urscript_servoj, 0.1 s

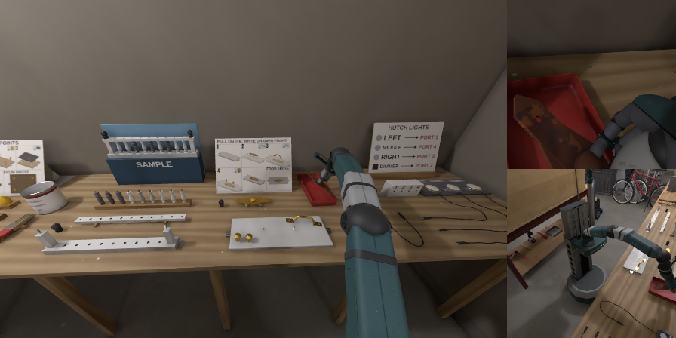R joints 3 54 40 57 40, 813 -7 923, -1 39 -92, 80 -55 -24, 11, tips 17 29 107, 18 64 108, 6 44 63. Torso joints 476. Base. Head 12 31. Camera 30 191 1451, 84 17 -52, 20 -98 0
servoj([0.0529, 0.9494, 0.6953, 0.9999, 0.6923])
rq_move(227)
set_thumb([0.017, 0.029, 0.107])
set_index([0.018, 0.064, 0.108])
set_middle([0.006, 0.044, 0.063])
set_torso([0.476])
set_base([0.000, 0.000, 0.0000])
set_head([0.2014, 0.5434])

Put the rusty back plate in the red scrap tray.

servoj([0.0531, 0.9677, 0.6679, 0.9946, 0.6981])
rq_move(255)
set_thumb([0.018, 0.040, 0.102])
set_index([0.020, 0.052, 0.102])
set_base([0.000, 0.000, -0.0002])
set_head([0.2008, 0.5453])
